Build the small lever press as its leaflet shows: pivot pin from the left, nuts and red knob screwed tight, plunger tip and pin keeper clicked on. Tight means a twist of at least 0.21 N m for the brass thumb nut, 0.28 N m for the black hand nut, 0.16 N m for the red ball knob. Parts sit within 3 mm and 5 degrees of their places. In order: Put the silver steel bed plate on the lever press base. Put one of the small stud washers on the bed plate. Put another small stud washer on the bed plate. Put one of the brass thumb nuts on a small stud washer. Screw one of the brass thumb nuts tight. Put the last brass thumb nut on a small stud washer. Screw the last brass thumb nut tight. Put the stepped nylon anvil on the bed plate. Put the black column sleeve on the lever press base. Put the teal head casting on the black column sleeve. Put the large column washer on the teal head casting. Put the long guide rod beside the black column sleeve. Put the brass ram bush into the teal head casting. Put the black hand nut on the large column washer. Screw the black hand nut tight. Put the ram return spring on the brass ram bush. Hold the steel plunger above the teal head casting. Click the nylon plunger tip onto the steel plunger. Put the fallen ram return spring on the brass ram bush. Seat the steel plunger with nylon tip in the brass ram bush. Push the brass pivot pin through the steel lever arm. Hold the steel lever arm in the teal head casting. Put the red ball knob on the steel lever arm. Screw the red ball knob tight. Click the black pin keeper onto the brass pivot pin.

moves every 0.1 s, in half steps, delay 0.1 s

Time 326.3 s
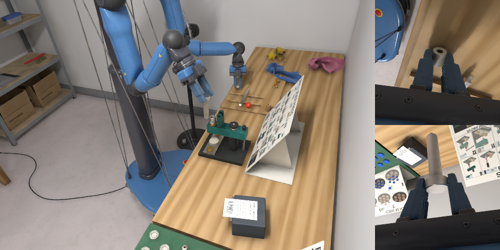C538 R504648467543583465563500578033e431655517 L553731619499599488599499483018e476656621

R488542590509500509500 L530470430508534479500
R487548591508498511500 L538478407509546473500
R488552585508498511500 L539484392509550467500
R490550575509500509500 L537490382508552464500
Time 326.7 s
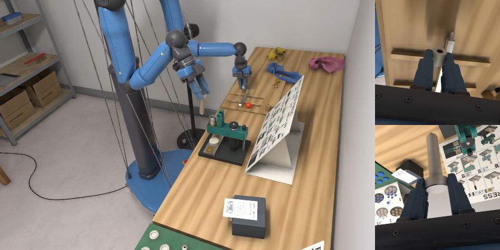C538 R501658486536588470563501578033e421656523 L560725603514599494588485455018e474656619

R494538555506500505500 L528490378506554461500
R495524533503500504500 L520488376504554460500
R497510516504500502500 L512490375502554459500
R497502505 L506492374500554458500
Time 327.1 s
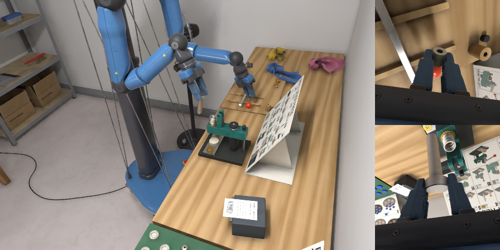C538 R499665497533591473563501578033e414655523 L566723576539592489556467424018e473656618

L494500375499556457500
L485506375499556457500
L474502379498556454500
L465494383494556453500
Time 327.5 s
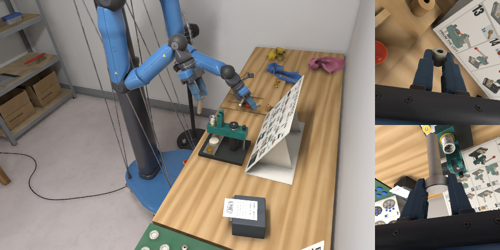C538 R499666497533591474563500578033e414655523 L565723548558576469508457410018e473656616

L454484393493556454500
L444474404493556454500
L433474414491556454500
L425478426491556454500
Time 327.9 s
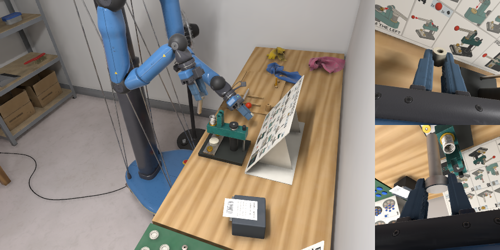C538 R499665497533591474563500578033e414655523 L555719525562552441456461419018e472656616

L417484442490554455500
L408492456490554457500
L395500469489556459500
L384508486490556462500
